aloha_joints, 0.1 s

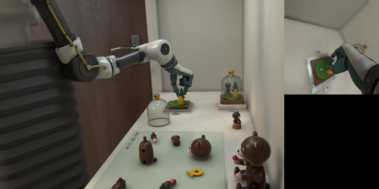R joints 14 4 83 -4 -60 12, 531 -275 62, 2 -1 -100, 98 -18 2, 7, tips 15 32 124, 16 63 125, 7 45 62, -10 43 56, -22 42 51. Torso joints 441. Base. Camera -345 -1028 371, 64 73 -25, 73 -67 -9
[0.245, 0.061, 1.455, -0.074, -1.046, 0.204, 0.08, 0.015, 0.032, 0.124, 0.016, 0.063, 0.125, 0.007, 0.045, 0.062, -0.010, 0.043, 0.056, -0.022, 0.042, 0.051, 0.441, 0.000, 0.000, 0.000]

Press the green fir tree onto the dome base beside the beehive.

[0.244, 0.058, 1.456, -0.076, -1.047, 0.202, 0.13, 0.015, 0.028, 0.124, 0.016, 0.067, 0.125, 0.007, 0.045, 0.062, -0.010, 0.043, 0.056, -0.022, 0.042, 0.051, 0.441, 0.000, 0.000, 0.000]
